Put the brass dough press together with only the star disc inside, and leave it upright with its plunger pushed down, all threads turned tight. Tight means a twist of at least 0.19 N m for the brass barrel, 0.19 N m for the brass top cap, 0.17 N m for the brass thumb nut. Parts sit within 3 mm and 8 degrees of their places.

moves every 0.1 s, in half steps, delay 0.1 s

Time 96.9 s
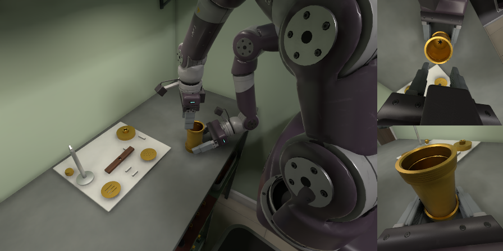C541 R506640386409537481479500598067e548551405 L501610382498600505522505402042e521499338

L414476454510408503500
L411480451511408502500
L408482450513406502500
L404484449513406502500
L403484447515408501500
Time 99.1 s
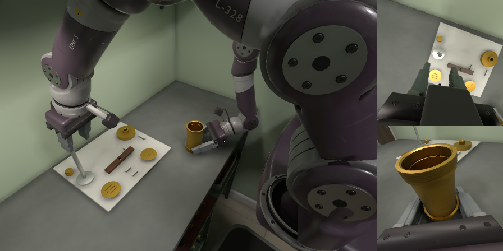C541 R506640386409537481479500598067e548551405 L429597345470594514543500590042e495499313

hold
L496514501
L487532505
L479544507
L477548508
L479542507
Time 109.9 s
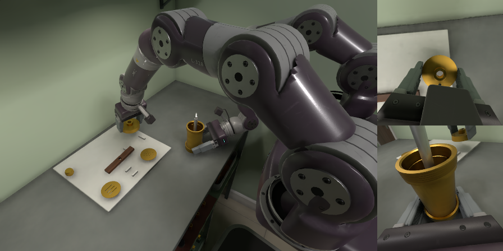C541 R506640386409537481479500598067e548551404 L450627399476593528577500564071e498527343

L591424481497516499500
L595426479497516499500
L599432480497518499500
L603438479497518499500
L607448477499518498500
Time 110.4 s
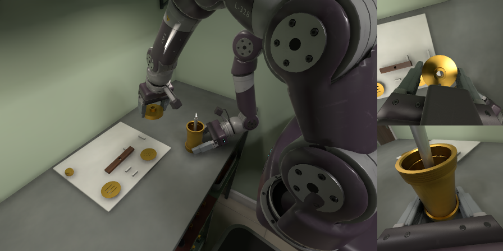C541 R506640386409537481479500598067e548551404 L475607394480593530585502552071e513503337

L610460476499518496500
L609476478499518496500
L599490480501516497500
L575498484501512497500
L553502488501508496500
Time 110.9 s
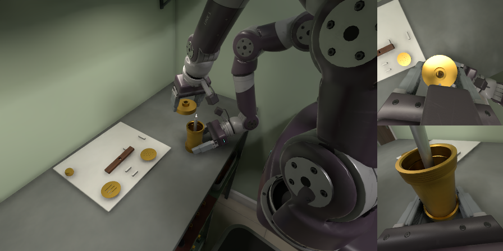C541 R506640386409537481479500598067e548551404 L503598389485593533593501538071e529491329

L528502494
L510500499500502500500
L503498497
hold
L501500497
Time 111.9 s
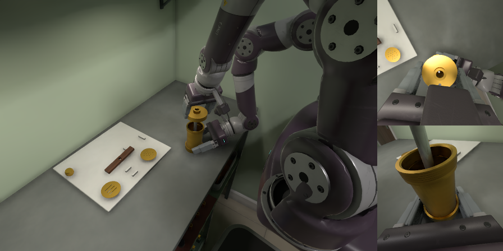C541 R506640386409537481479500598067e548551404 L510605387488593533594500534071e530493332

L501536497
L503530497e495528510
L504524499
L502520499
L502514499
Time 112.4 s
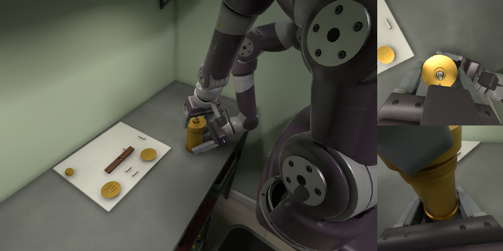C541 R506640386409537481479500598067e548551405 L510615387488593533594500534071e528500336

L503508497
hold
hold
L502498499500500500500
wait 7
L502498499500500500514
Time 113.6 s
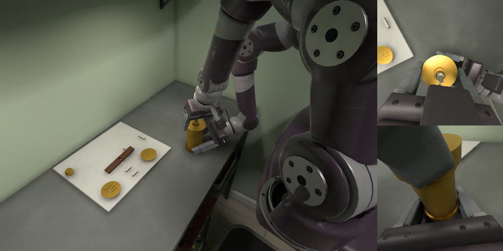C541 R506640386409537481479500598067e548551405 L510617387488593534594500534071e528502337

hold
hold
L501500497497482492500
L503500497493456481500
L503500497489434474500
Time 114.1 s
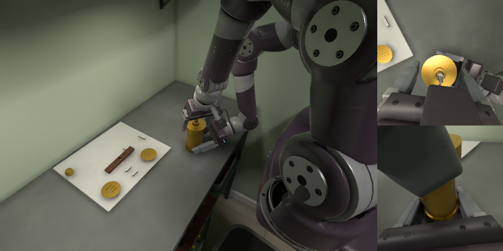C541 R506640386409537481479500598067e548551405 L510617387488594532592498539085e528502337

L503500497486424473500
L503500497484416474500
L502500495483412476500
L501500496481408481500
L501500496478406485500
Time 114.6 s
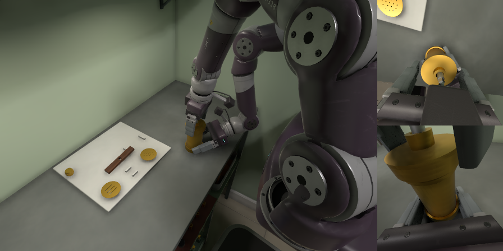C541 R506640386409537481479500598067e548551404 L510618387496599513540490591085e526503342

L503500497483404489500
L501500497492402496500
L501498497498398501500
L501498497500396500500
L501498497500396500500
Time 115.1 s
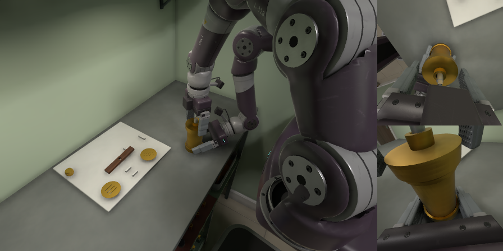C541 R506640386409537481479500598067e548551404 L510618386500600499450501587085e525506345

L501498497501396502500
L502498499501394502500
L502498499501392502500
L499498498500420500500
L501500497500466500500
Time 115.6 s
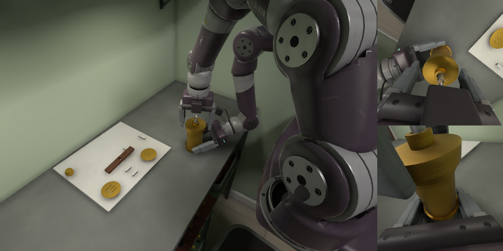C541 R506640386409537481479500598067e548551404 L511618386501600500400501505085e525506345

hold
hold
L499498498500500500460
L499498498500500500460
L497498499500508500460
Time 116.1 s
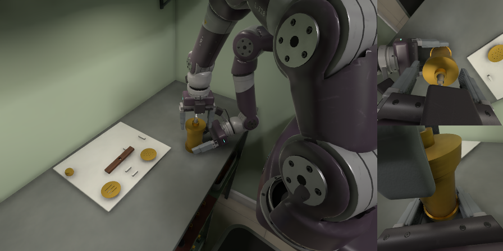C541 R506640386409537481479500598067e548551404 L510618386501600500401501489079e525506345

L499498498500550500490
L499498498500594500490
L499498498502614499490
L499498498502618499500
L499498498502618499500
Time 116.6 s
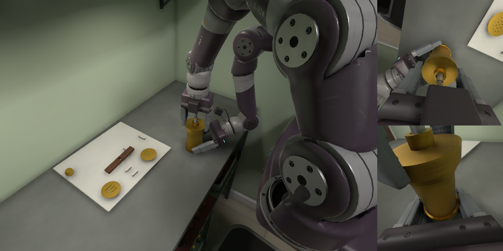C541 R506640386409537481479500598067e548551404 L510618386501600500411501546071e525506345

L499498498500618500500
L499498498500618500500
L499498498502616499500
L501500497502616499500
L501500497500618500500
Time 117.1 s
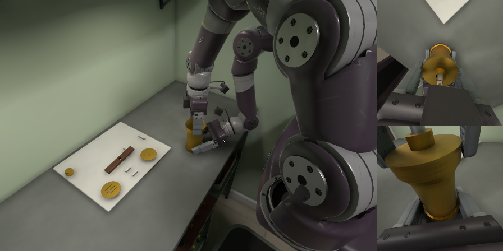C541 R506640386409537481479500598067e548551404 L510618386501600500503500600071e525506345

L499500498500618500500
L499500498501618497500
L501500497501618497500
L501500497502618499500
L501500497502618499500
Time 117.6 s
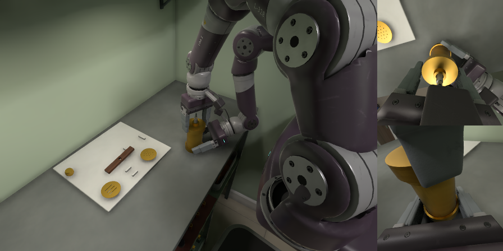C541 R506640386409537481479500598067e548551404 L510618386500600500591500541071e525506345

L501500497499616498500
L501500497499616498500
L501500497499618498500
L501500497499618498500
L501500497499618498500
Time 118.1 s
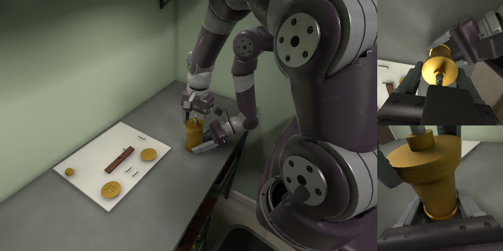C541 R506640386409537481479500598067e548551405 L510618386500600500576500436071e525506345

L501500497499616498500
L501500497499616498500
L501500497499618498500
L499500498500618500500
L499500498500618500500
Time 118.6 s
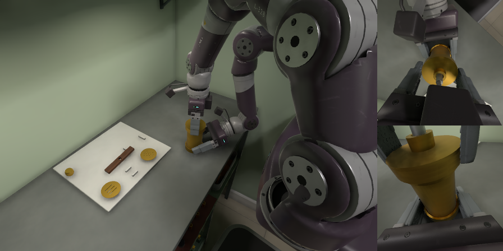C541 R506640386409537481479500598067e548551405 L510618386501600500476501403071e525506345

L499500498500610500510
L499500498500568500500
hold
L501498497501502502500
L501498497501492502500
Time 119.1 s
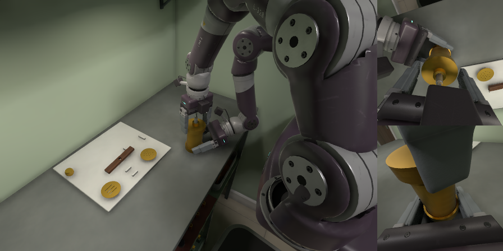C541 R506640386409537481479500598067e548551404 L510619386501600500416501446081e524507345

L502498499500450500500
L502498499500404500500
L501498497500386500500
L501498497498382501500
L499498498498382501500
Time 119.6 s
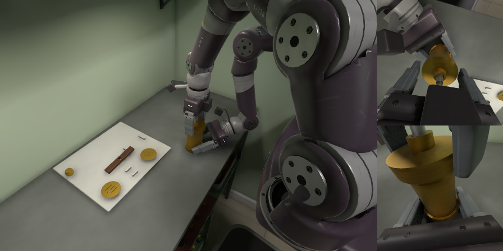C541 R506640386409537481479500598067e548551405 L510619386501600500460501408081e525507345

L499500498499382503500
L501500497501382502500
L502498499500382500500
L502498499500382500500
L501498497498382501500
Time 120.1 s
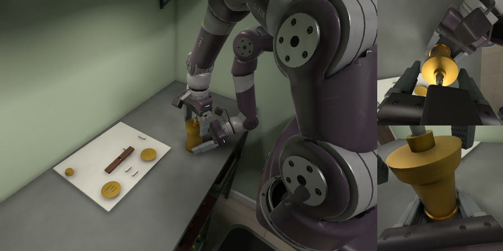C541 R506640386409537481479500598067e548551405 L510619386501600500566500425081e524507345

L501498497498384501500
L501498497500382500500
L501498497501382502500
L499498498499390503500
L502498499500432500500
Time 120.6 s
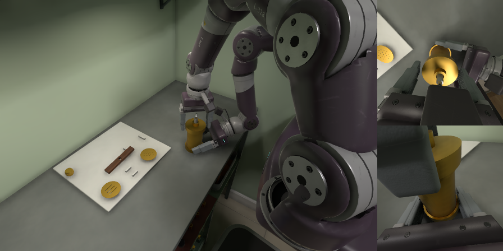C541 R506640386409537481479500598067e548551405 L510619386500600500596500527081e525507345

hold
L501500497500498500500
L499500498500500500500
hold
L501498497500500500460
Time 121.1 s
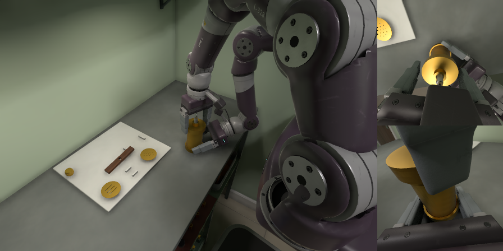C541 R506640386409537481479500598067e548551405 L510619386500600500584500554081e525507345

L501498497500500500460
L501498497500500500460
L501498497500500500490
L501498497500508500490
L501498497502550499490
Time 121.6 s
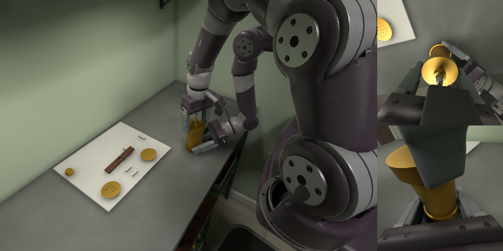C541 R506640386409537481479500598067e548551405 L510619386500600500584500554071e525507346

L501498497502596499500
L501498497499614498500
L501498497499616498500
L501498497501618497500
L501498497501618497500
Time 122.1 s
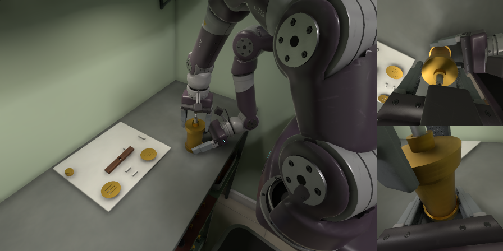C541 R506640386409537481479500598067e548551404 L510619386500600500594500465071e525507345

L501498497499618498500
L501498497499618498500
L501498497500618500500
L501498496500618500500
L499498498500616500500
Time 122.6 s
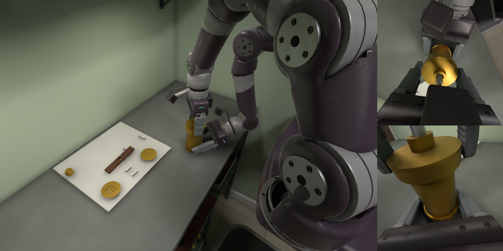C541 R506640386409537481479500598067e548551405 L510619386500600501509501400071e525507345

L499498498498616501500
L499498498500618500500
L499498498500610500510
L499498498500568500500
L501498497500516500500
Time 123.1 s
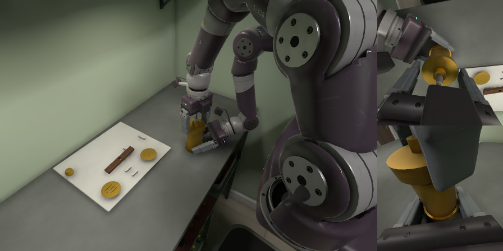C541 R506640386409537481479500598067e548551405 L510619386501600500418501442081e524507345

L501498497500454500500
L501498497498404501500
L501498497499384503500
L501500497501382502500
L501500497500382500500
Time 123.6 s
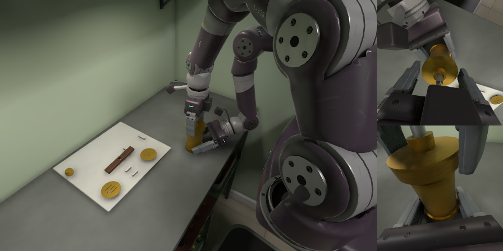C541 R506640386409537481479500598067e548551405 L510619386500600500471500404081e525507345

L502498499500382500500
L502498499498382501500
L501498497498382501500
L499498498499382503500
L499498498501382502500
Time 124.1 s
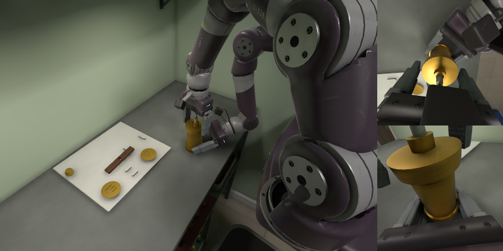C541 R506640386409537481479500598067e548551404 L510619386501600500574499433081e525507345

L501498497500382500500
L501498497500382500500
L502498499500382500500
L502498499500382500500
L501498497498382501500
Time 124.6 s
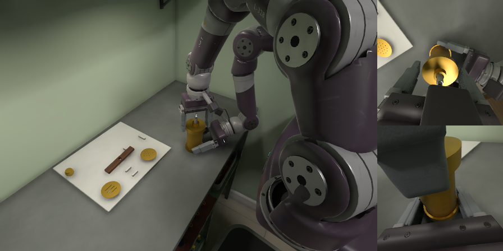C541 R506640386409537481479500598067e548551405 L510619386501600500593499538081e525507345

L501500497498384501500
L501500497501382502500
L501498497501382502500
L501498497500382500500
L500498500500382500500
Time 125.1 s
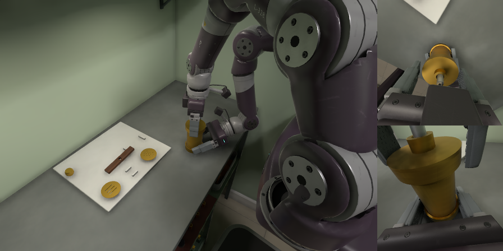C541 R506640386409537481479500598067e548551405 L510619386500600500506500600081e525507345

L500498500501382502500
L501498497501382502500
L501498497500384500500
L501498497500382500500
L501498497498382501500
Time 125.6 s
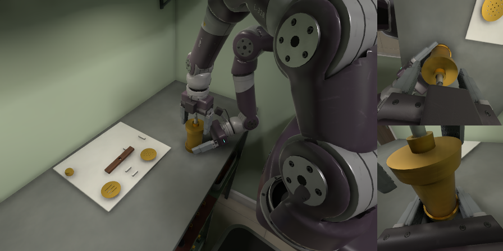C541 R506640386409537481479500598067e548551404 L510619386501600500413501549081e524507345

L501498497499392503460
L502498499501432502460
L502500499500476500460
L499500498500498500490
L499500498500510500490
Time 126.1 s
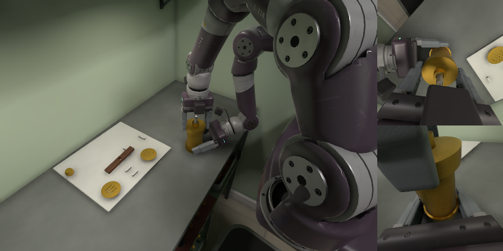C541 R506640386409537481479500598067e548551405 L510619386501600499401501486071e525507345

L499500498502550499490
L499500498502594499500
L501500497502614499500
L501500497500620500500
L501500497500618500500
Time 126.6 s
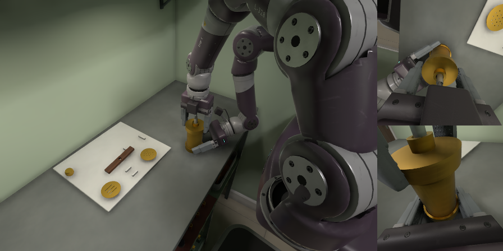C541 R506640386409537481479500598067e548551404 L510619386500600500416500554071e525507345

L501500497499618498500
L501500497499618498500
L501500497499618498500
L501500497499618498500
L501500497500618500500
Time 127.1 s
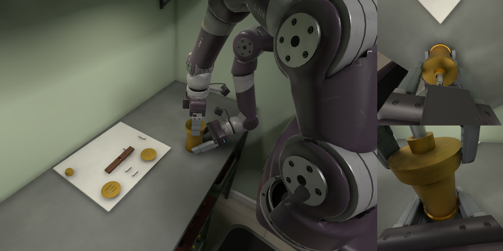C541 R506640386409537481479500598067e548551404 L510619386501600500513500599071e525507345

L501500497500616500500
L499500498500618500500
L499500498500618500500
L499500498500618500500
L501500497500618500500
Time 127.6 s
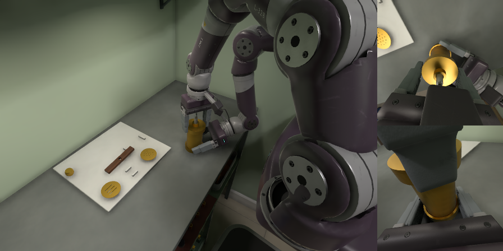C541 R506640386409537481479500598067e548551404 L510619386500600500595500531070e525507345

L501498497500618500500
L501498497499618498500
L501500497499618498500
L501500497501618497500
L501500497501616497500
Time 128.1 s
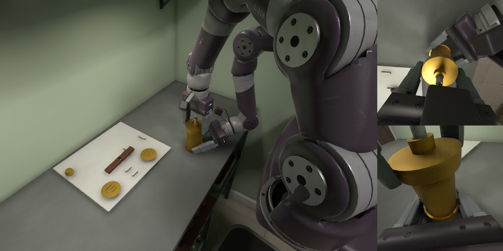C541 R506640386409537481479500598067e548551404 L510619386500600500569500428070e525507346

L501500497499616498500
L501500497499618498500
L501500497499618498500
L501500497500618500500
L501500497500618500500
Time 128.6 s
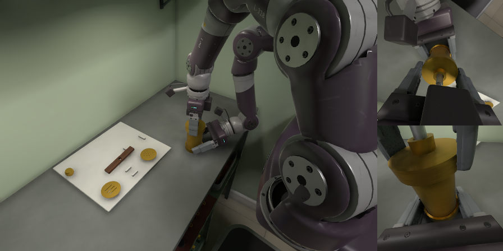C541 R506640386409537481479500598067e548551405 L510619386501600500465500406070e525507345

L499500498500610500500
L499498498500568500500
L501498497500524500500
hold
hold
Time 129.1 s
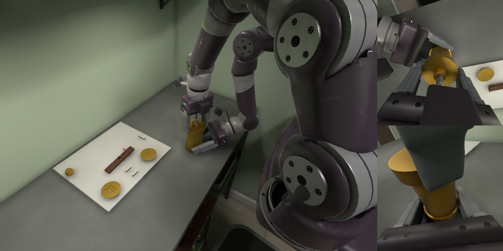C541 R506640386409537481479500598067e548551404 L510619386500600500416500446070e525507345

hold
hold
L499498498
L499498496
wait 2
L499498496498500501511
hold
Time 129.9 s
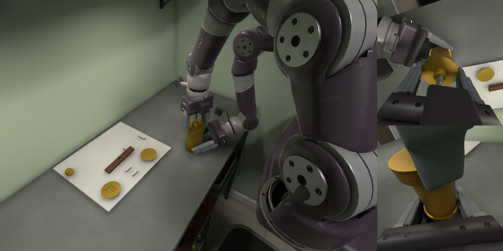C541 R506640386409537481479500598067e548551404 L510619386501600500416501446071e525507345

L501498497500500500500
hold
L502498499500474500500
L499498498500428500500
L499500498500396500500
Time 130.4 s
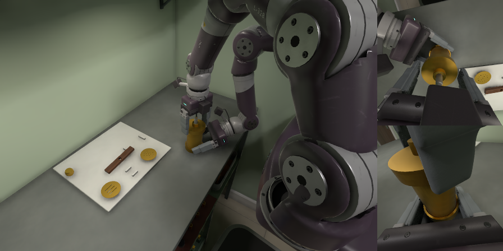C541 R506640386409537481479500598067e548551404 L510619386501600500425500434081e524507345

L501500497501386502500
L501498497499386503500
L502498499498386501500
L502498499500386500500
L501498497500386500500
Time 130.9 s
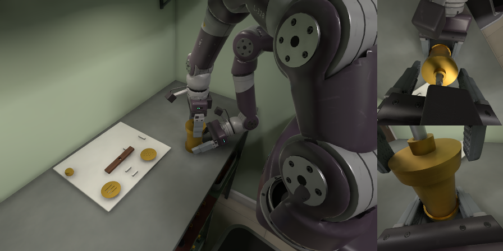C541 R506640386409537481479500598067e548551404 L510620386501600500522500403081e524507345

L501498497500386500500
L501498497498386501500
L501498497498386501500
L501498497501386502500
L501500497501386502500
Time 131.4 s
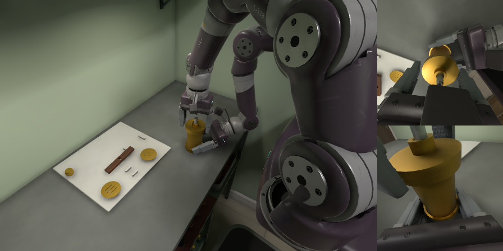C541 R506640386409537481479500598067e548551404 L510619386501600500597499475081e524507345

L500500500500386500500
L500498500500386500500
L501498497500386500500
L501498497500386500500
L501498497500386500500
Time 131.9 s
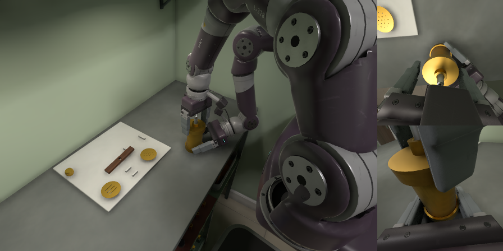C541 R506640386409537481479500598067e548551404 L510620386501600500567500574081e524507345

L501498497500386500500
L501498497498386501500
L502498499498386501500
L502498499501386502500
L501498497501386502500
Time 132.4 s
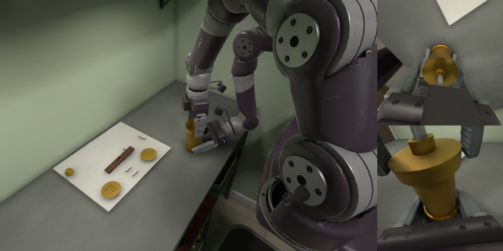C541 R506640386409537481479500598067e548551404 L510619386501600499466501594081e524507346

L501498497500386500500
L499498498500412500460
L499498498501458502460
L502498499501490502460
L500498500500502500490
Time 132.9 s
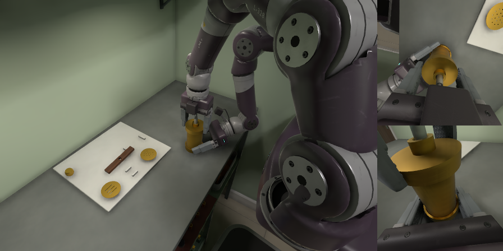C541 R506640386409537481479500598067e548551405 L510619386501600500412501547071e524507345

L500500500500528500490
L502500499503572501490
L501500497502602499500
L502500499502610499500
L501500497500612500500
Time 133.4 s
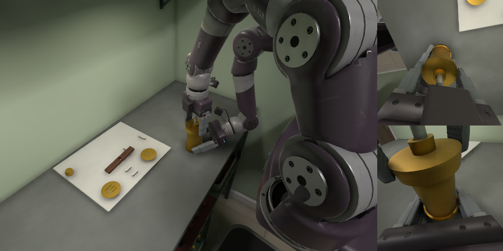C541 R506640386409537481479500598067e548551405 L510619386501600500451501587071e524507345

L501500497500612500500
L503500497502612499500
L503500497501612497500
L503500497499612498500
L502500495500612500500
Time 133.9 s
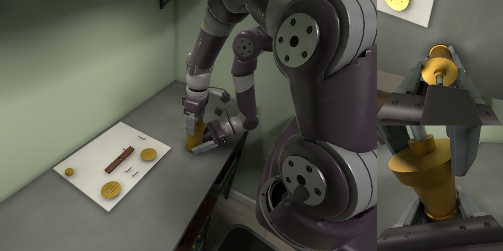C541 R506640386409537481479499598067e548551404 L510620386500600500552500585071e524507345

L502500495501612497500
L501500496499610498500
L501500496499610498500
L500500494499612498500
L500500494499612498500
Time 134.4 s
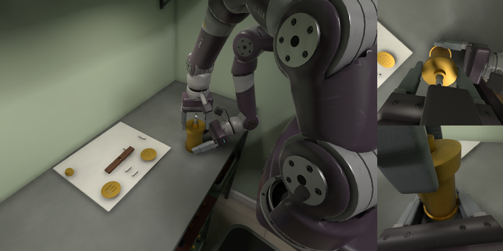C541 R506640386409537481479500598067e548551404 L510620387500600500600500496071e525508346

L500500494499612498500
L500500494500612500500
L500500494500610500500
L501500496497610499500
L499500496497612499500
